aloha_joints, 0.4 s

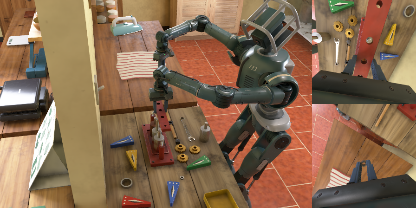R joints 113 54 -112 87 -76 87 -102, 505 -335 219, 0 0 -100, 74 67 0, 16. L joints 98 12 -89 52 94 -97 -50, 597 99 238, 0 1 -100, 100 0 0, 42. Torso joints 409. Base. Camera 875 1459 1269, -15 -80 -58, -98 18 1
[1.715, 0.207, -1.555, 0.899, 1.643, -1.696, -0.876, 0.38, 1.978, 0.942, -1.961, 1.520, -1.335, 1.525, -1.779, 0.15, 0.409, 0.000, 0.000, 0.000]

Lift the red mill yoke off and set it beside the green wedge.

[1.699, 0.548, -1.556, 1.467, 1.663, -1.667, -0.649, 0.29, 1.978, 0.947, -1.962, 1.526, -1.337, 1.523, -1.777, 0.00, 0.410, 0.000, 0.000, 0.000]
